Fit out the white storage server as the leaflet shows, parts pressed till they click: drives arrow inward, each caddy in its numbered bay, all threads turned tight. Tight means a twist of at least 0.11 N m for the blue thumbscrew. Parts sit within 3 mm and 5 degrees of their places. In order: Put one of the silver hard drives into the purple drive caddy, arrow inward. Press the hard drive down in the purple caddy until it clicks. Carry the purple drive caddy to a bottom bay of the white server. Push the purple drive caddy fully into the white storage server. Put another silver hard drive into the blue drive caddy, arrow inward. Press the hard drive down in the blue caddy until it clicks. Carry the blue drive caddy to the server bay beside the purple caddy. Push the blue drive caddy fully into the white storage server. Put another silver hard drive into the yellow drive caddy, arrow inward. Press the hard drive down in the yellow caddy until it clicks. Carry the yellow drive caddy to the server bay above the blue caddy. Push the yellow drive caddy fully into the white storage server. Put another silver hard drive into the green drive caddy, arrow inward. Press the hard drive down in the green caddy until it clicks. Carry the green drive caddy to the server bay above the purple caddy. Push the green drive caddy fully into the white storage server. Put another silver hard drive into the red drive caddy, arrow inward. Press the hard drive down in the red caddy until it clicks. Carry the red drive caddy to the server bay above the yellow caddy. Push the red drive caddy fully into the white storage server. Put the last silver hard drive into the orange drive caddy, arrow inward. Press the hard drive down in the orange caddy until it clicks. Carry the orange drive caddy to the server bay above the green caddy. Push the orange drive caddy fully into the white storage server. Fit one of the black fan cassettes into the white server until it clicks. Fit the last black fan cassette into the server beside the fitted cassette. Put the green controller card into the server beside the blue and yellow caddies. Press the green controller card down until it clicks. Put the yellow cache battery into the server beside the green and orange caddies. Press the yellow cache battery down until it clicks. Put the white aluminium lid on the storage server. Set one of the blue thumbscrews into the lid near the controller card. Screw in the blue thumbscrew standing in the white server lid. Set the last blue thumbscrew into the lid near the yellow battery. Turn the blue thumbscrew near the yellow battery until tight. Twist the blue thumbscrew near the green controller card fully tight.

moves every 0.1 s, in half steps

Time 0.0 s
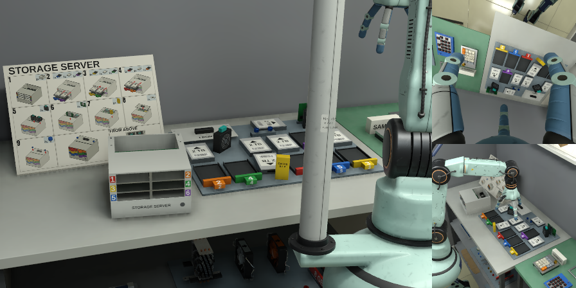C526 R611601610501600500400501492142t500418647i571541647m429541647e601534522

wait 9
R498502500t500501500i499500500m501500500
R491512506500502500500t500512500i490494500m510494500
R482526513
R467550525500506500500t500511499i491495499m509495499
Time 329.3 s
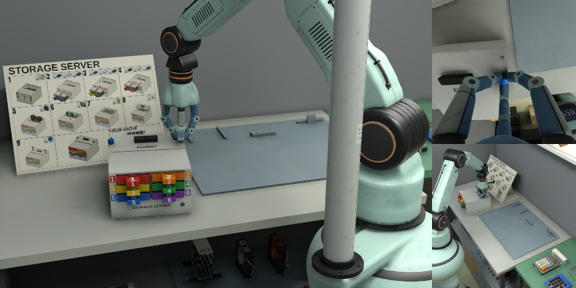C526 R480661589500600500592500460010t500487647i511506646m488507647e536548543

hold
R501500498500506500500t500511495i486496493m513489492
R501500498500502500500t500504499i495499498m505496498
R502500500500458500500t500499500i501501500m499501500
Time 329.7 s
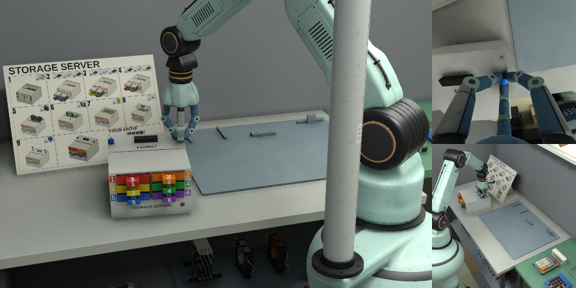C526 R480661589500600500591500458010t500487647i511506646m488507647e536548543

R502500500500408500500t500497500i503502500m497502500
R500502498500386500500t500495499i505502499m497503499
R500502498500382500500t500495499i505503500m497503499
R500500500500380500500i503501500m498501499
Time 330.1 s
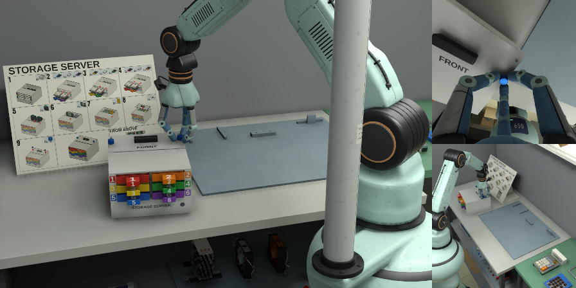C526 R480661588500600500594500534019t500482647i515509646m484509646e536548543

R500500500500384500500t500497500i501501501m499500500
R500500500500382502500t500499500
R500500500500382502500t500501500
R500500500500382500500
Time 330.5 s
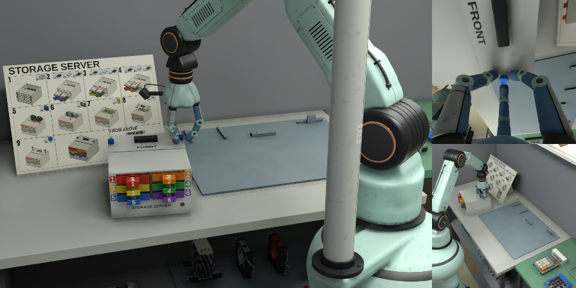C526 R480661588500600500534500594023t500480647i516510647m483510646e536548543

R500500500500380500500
R500500500500384500500
R500500500500382502500i501500500
R500500500500380502500
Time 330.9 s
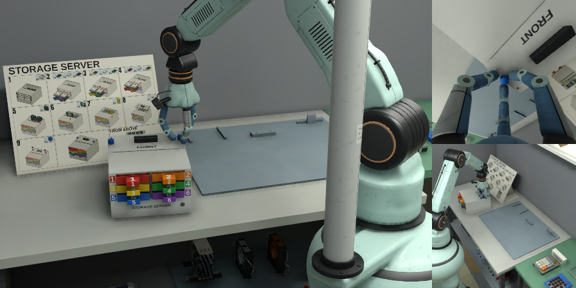C526 R480661588500600500447500585022t500481647i516510647m483509646e536548543

R500500500500382500500
R500500500500380500500
R500500500500382500500
R500500500500380500500
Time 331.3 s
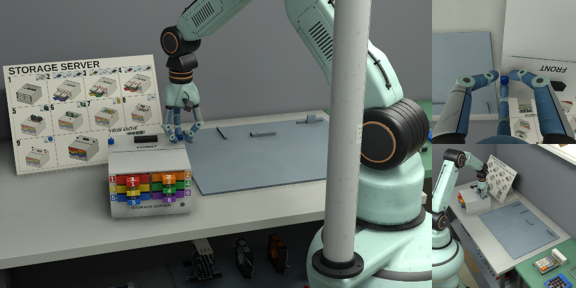C526 R480661588500600500401500513022t500481647i517510647m483509646e536548543

R500500500500382500500
R500500500500382502500
R500500500500384502500
R500500500500382500500
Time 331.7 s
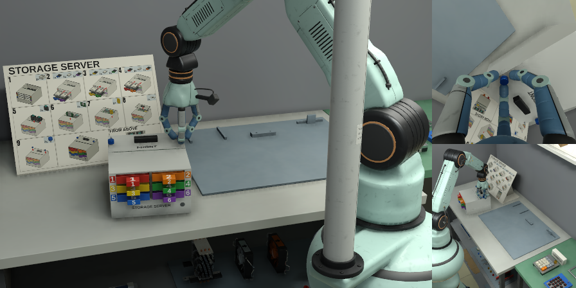C526 R480661588500600500420500440022t500481647i517510647m483509646e536548543

R500500500502382500500
R500500500500384502500
R500500500500382502500
R500500500500382500500
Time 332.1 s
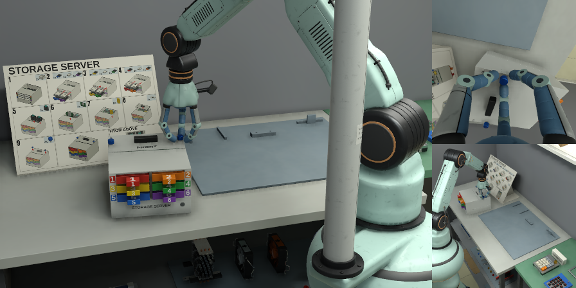C526 R480661588500600500508500400022t500481647i517510647m483509646e536548543

R500500500500392500500
R500500500500432502500
R500500500
R500500500500496500500
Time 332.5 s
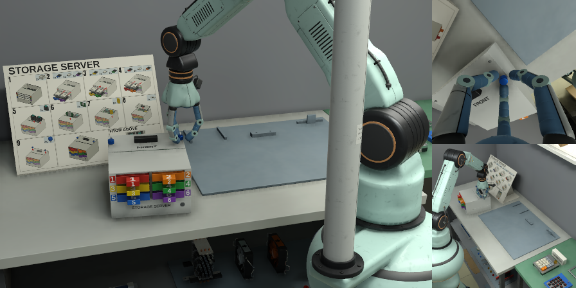C526 R480661588500600500557500418022t500481647i517510647m483509646e536548543

hold
hold
R500500500500496500500t500505500i496498500m504498500
R500500500500492500500
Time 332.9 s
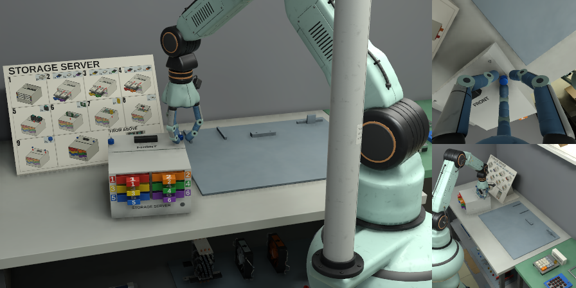C526 R480661588500600500558500419021t500482647i516509647m484509647e536548543

R500500500500504500500t500505500i496497500m504498500
R500500500500526500500t500505500i495497500m504497500
R500500500500562500500t500500499m502499500
R500502500500598498500t500502499i499499499
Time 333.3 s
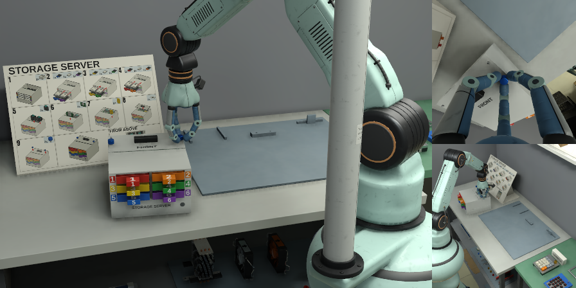C526 R480661588500600500547500412013t500486647i513507647m487508647e536548543

R500502500500614498500t500507496i492496495m508495495
R500502500500616500500t500512494i486494491m513490491
R500500500500616500500t500515493i482492489m517487489
R500500500500618498500
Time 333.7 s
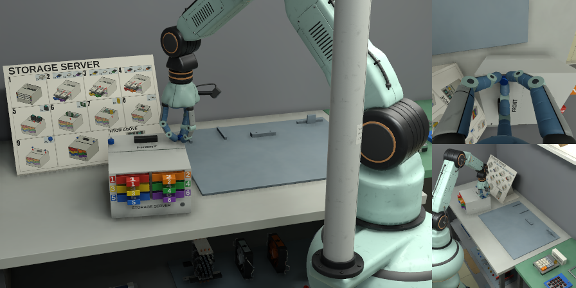C526 R480661588500600500456500410010t500487646i512505646m489508646e536548543

R500500500500616498500
R500500500500618500500m515487489
R500500500500616500500
R500500502500616500500
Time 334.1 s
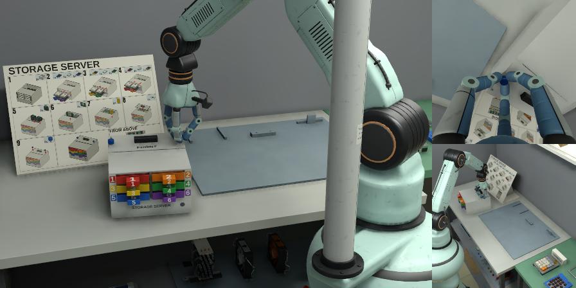C526 R480661588500600500403500476010t500488646i512506646m489508646e536548542

R500500502498616500500
R500500502498618500500
R500500502500616498500
R500500502500614498500
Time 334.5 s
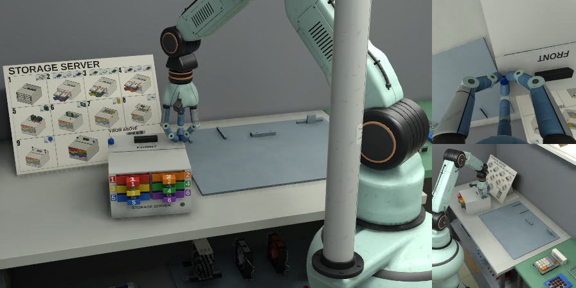C526 R480661588500600500419500559010t500487646i512505646m489508646e536548543

R500500502500616500500i481493489m514486489
R502500501500618500500
R502500501500616500500
R502500501500614500500
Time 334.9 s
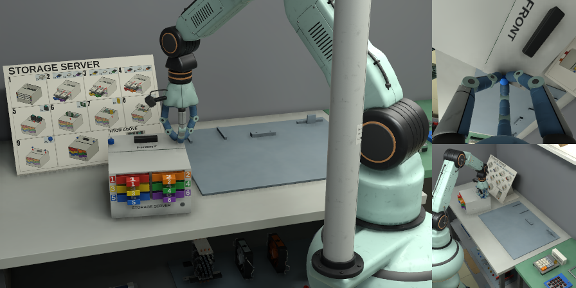C526 R480661588500600500493500600010t500487646i512506646m489508646e536548543

R502500501500618500500
R502500501500618500500
R502500500500616500500
R502500500500618498500
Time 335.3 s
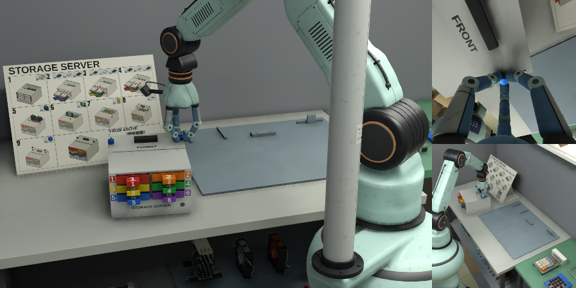C526 R480661588500600500573500569010t500487646i511506646m489508646e536548543

R502500500500616498500i482494490m514485490
R502500500500616500500
R502500500500618500500
R502500500500606498500
